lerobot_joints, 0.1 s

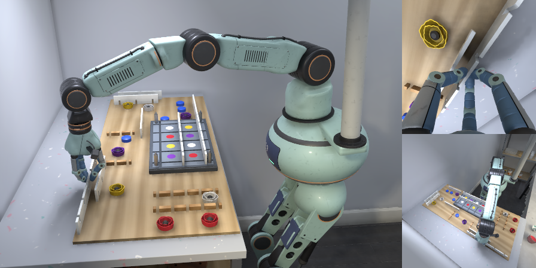R joints -15 66 38 -2 70 16, 665 180 51, 0 0 -100, 100 -1 0, 0, tips 0 -11 146, 4 5 146, -5 5 145. Torso joints 300. Base. Camera 448 1194 685, -9 -89 -45, -99 11 0
{"j1.pos": -14.9, "j2.pos": 66.3, "j3.pos": 38.1, "j4.pos": -1.8, "j5.pos": 69.8, "j6.pos": 16.0, "grip.pos": 0, "thumb_x.pos": 0.0, "thumb_y.pos": -10.5, "thumb_z.pos": 145.9, "index_x.pos": 4.3, "index_y.pos": 4.7, "index_z.pos": 145.8, "middle_x.pos": -5.2, "middle_y.pos": 4.8, "middle_z.pos": 145.0, "t1.pos": 300.1, "forward.pos": 0.0, "left.pos": 0.0, "turn_left.pos": 0.0}

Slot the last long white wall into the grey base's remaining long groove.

{"j1.pos": -14.9, "j2.pos": 65.7, "j3.pos": 38.1, "j4.pos": -1.8, "j5.pos": 70.5, "j6.pos": 16.0, "grip.pos": 41, "thumb_x.pos": 0.0, "thumb_y.pos": 29.6, "thumb_z.pos": 109.9, "index_x.pos": -35.7, "index_y.pos": -21.1, "index_z.pos": 89.0, "middle_x.pos": 35.9, "middle_y.pos": -20.7, "middle_z.pos": 90.1, "t1.pos": 300.2, "forward.pos": -0.2, "left.pos": 0.0, "turn_left.pos": 0.0}
